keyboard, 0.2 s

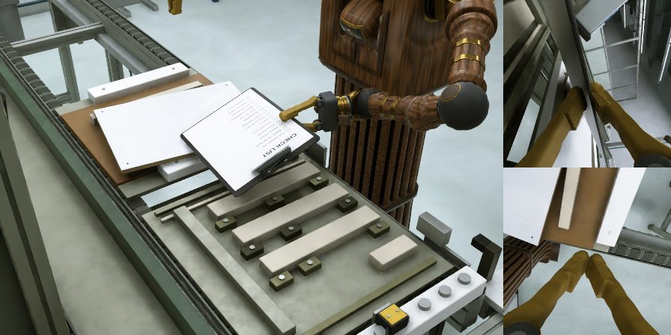R -213 613 1575, 0 100 0, -56 0 83, 0. L 79 722 1165, -96 6 -27, -6 -100 -2, 4. Camera 1784, 0 59 80, 100 0 0

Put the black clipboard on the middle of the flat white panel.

R> w1 L> a38 r2 w30 e1 l1 x4
